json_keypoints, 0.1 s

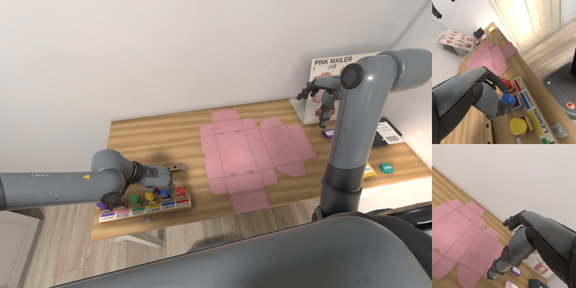R 437 -381 320, 0 0 -100, 100 0 0, 96, tips 17 -13 122, 29 106 123, 6 107 125, -18 107 121. L 369 117 95, -2 6 -100, -6 100 6, 10, tips 16 -28 123, 25 -63 125, 6 -45 64, -14 -43 56. Base. Camera 120 -15 711, 54 -12 -83, -21 -98 0
{"right": {"points": [436.6, -380.8, 439.7, 378.6, -380.9, 319.7, 494.6, -381.0, 319.7], "thumb": [16.9, -12.7, 121.9], "index": [29.1, 106.0, 123.5], "middle": [5.6, 107.0, 124.6], "ring": [-18.0, 106.8, 121.1]}, "left": {"points": [370.9, 109.6, 214.6, 368.0, 131.4, 95.8, 369.8, 102.0, 94.0], "thumb": [16.0, -27.9, 123.4], "index": [24.9, -62.9, 124.6], "middle": [5.6, -45.0, 63.7], "ring": [-13.6, -43.2, 55.9]}, "base": [0.0, 0.0, 0.000]}

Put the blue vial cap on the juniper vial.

{"right": {"points": [436.3, -380.7, 439.9, 378.3, -380.7, 319.9, 494.3, -380.7, 319.9]}, "left": {"points": [369.3, 107.6, 214.5, 370.7, 126.2, 95.5, 366.5, 106.7, 94.1], "thumb": [20.2, -46.8, 117.6], "index": [22.9, -44.0, 116.9], "middle": [5.6, -45.1, 63.8], "ring": [-13.5, -43.2, 55.9]}}
